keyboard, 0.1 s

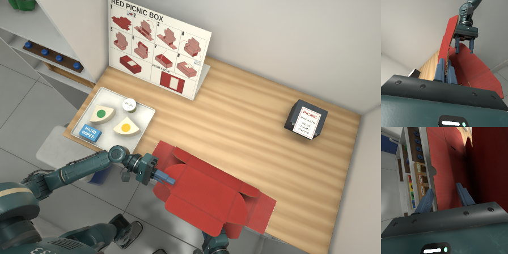R 55 967 -5, -27 48 83, 28 -79 55, 56. L -68 869 110, 88 6 -46, -30 84 -46, 3. Base. Camera 967, 0 94 34, 100 0 0

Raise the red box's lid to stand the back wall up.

R> d1 r1 w1 i2 l1 x14 L> x3
